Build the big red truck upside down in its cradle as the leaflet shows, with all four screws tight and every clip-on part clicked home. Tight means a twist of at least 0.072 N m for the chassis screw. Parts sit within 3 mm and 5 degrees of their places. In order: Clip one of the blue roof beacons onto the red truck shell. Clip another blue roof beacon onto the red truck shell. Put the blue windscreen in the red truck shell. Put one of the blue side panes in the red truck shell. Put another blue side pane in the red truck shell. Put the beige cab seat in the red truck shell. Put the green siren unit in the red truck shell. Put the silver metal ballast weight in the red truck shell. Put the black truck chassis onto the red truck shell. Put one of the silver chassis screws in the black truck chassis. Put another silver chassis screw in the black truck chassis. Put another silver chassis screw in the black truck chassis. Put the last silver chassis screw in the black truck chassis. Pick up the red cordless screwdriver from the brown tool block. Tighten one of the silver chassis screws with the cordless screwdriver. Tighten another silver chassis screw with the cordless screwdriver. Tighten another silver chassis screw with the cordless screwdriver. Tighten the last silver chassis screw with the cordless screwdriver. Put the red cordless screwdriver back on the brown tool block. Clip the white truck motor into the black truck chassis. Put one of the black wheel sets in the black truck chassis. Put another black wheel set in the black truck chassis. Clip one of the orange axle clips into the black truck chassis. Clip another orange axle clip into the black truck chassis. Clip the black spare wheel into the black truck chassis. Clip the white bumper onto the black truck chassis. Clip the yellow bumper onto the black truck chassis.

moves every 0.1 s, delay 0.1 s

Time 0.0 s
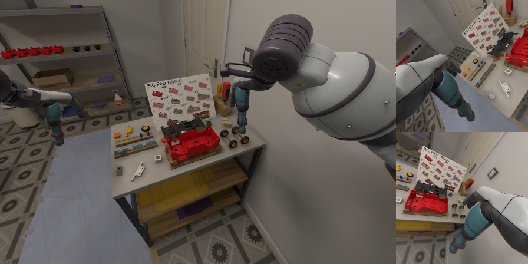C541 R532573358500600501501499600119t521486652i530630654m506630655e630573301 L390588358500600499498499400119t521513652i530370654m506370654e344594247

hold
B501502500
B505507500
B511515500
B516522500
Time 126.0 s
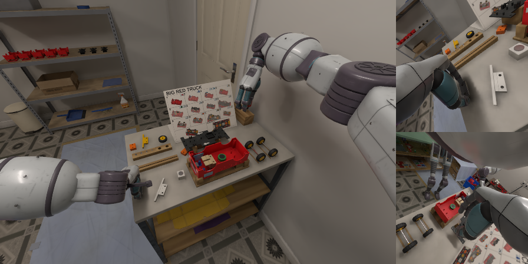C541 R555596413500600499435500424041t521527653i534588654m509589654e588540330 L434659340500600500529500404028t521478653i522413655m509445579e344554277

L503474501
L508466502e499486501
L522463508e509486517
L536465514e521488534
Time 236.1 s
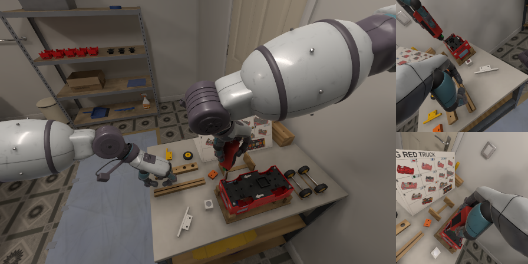C541 R526597337500600500585500553038t521526653i534581655m509589655e607501315 L464636331500600500401500490003t524459634i527424636m509446593e344549278

hold
hold
hold
R500504499500501500500
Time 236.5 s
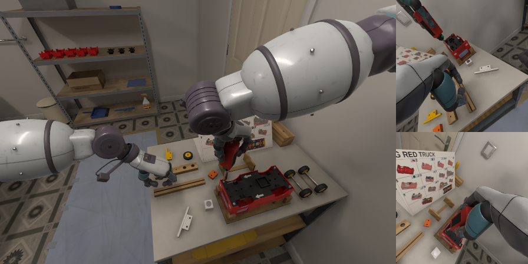C541 R526597337499600500585500553038t521526653i534581655m509589655e607501315 L464636331500600500401500490003t524459634i527424636m509446593e344549278

hold
R500505500
R500505500499501500500
hold
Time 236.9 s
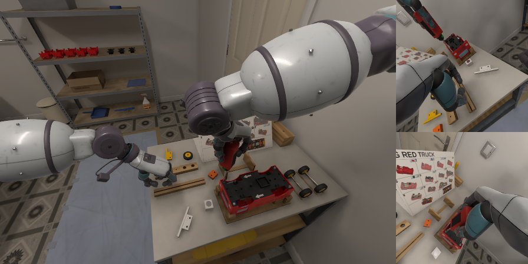C541 R525597337499600500585500552038t521526653i534581655m509589655e607501315 L464636331500600500401500490003t524459634i527424636m509446593e344549278

R501504500500501500500
R501504500500501500500
hold
hold
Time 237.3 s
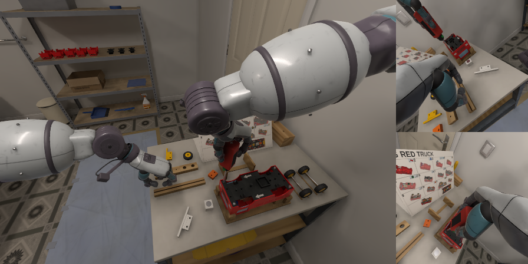C541 R526597337500600500586500551038t521526653i534581655m509589655e607501315 L464636331500600500401500490003t524459634i527424636m509446593e344549278

R500505500500501500500
hold
R500504500499501500500t504534490
R500504500499501500500
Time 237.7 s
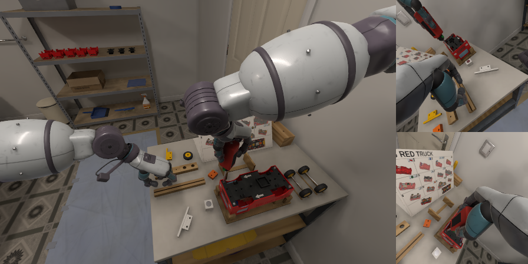C541 R525598337500600500586500550038t520526653i534581655m509589655e606501315 L464636331500600500401500490003t524459634i527424636m509446593e344549278

hold
R501504500500501500500
R500499500500500500500
Rt510535490i498485495
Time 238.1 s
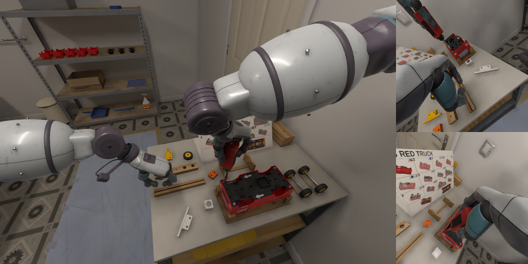C541 R525598337500600500586500551038t514526652i534579654m509590655e606501315 L464636331501600500401500490003t524459634i527424636m509446593e344549278

hold
Rt516535491
R501500499t518535491m498481494
R501500499499501500500
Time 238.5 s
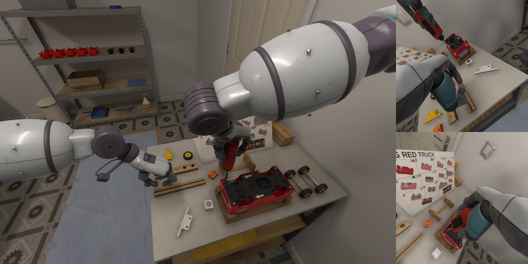C541 R525598337500600501585500552038t512526652i535578654m510591655e606501315 L464636331500600500401500490003t524459634i527424636m509446593e344548277

R501500499499496500500t519535490
R501500499499491501500
R501499499500488501500t518536490
R500499500500488500500
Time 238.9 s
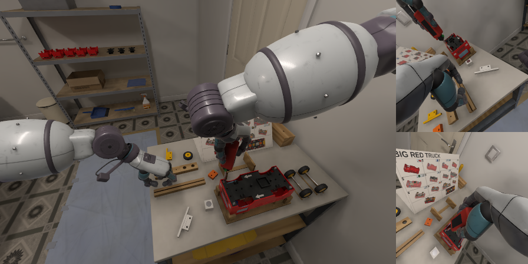C541 R525598337500600500577500563038t518526653i535579654m509590655e609501313 L464636331501600500401501490003t524459634i527424636m509446593e344549278

R500500501500488500500e508498494
R499500501500490501500
R500499500500495501500t510536489i496483494m500484494
R500499500
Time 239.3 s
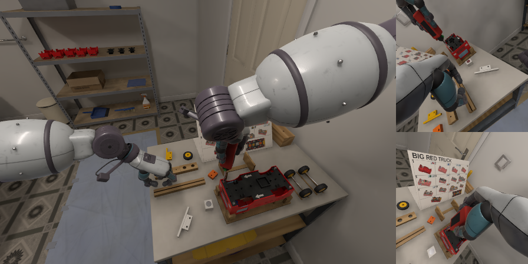C541 R525598337500600500567500574038t524526653i535581655m508588655e613501311 L464636331501600500401501490003t524459634i527424636m509446593e344549278

R500497500t507535490m500485495
R500494500
R500499500
hold
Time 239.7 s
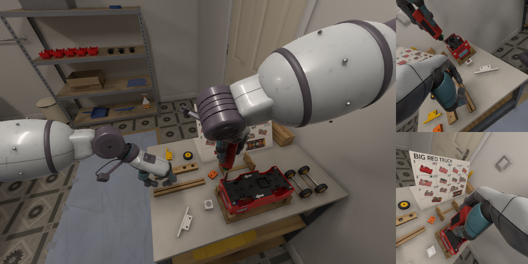C541 R525597337499600500567501574038t524526653i534581655m508588655e613501311 L464636331500600500401500490003t524459634i527424636m509446593e344548277

Rt506535490
hold
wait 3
R499499500500496500500t505534490
R499499500500489500500
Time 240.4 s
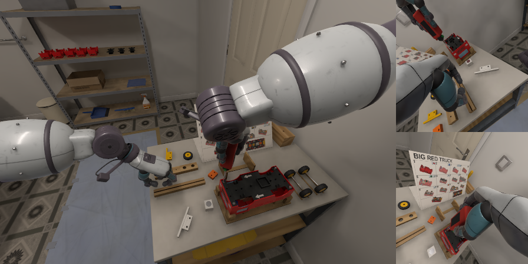C541 R525598337499600500567500575038t524526653i534581655m508588655e613501311 L464636331500600500401500490003t524459634i527424636m509446593e344549278

R500498500500488500500
hold
R500497500t501534490
R499496500
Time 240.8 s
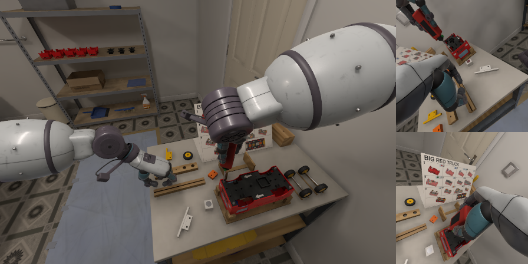C541 R525597338500600500557500582038t526526653i534582655m508587655e616501309 L464636331500600500401500490003t524459634i527424636m509446593e344549278

R499494500
R500493500
R501495500500499500500
Rt500534490m501486495
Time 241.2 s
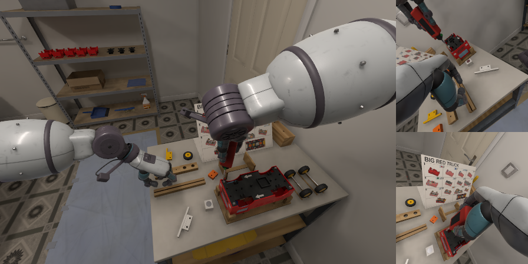C541 R525595338500600500557500582038t525526653i534581655m508588655e617500308 L464636331501600500401500490003t524459634i527424636m509446593e344549278

R500499499
hold
hold
R500493500500499500500
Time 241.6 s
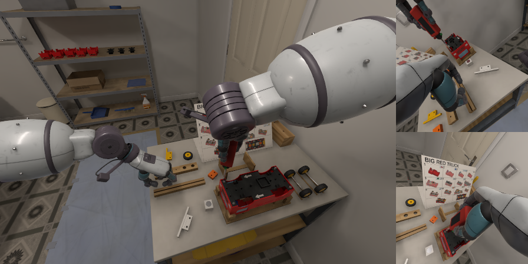C541 R525595337500600500556500583038t524526653i534581655m508588655e617500308 L464636331500600500401500490003t524459634i527424636m509446593e344549278

R500485499500496500500t500534490e504490492
R501481498500487500500e514490484
R501485495500475500500e528496476
R503490494500468500500e539503470
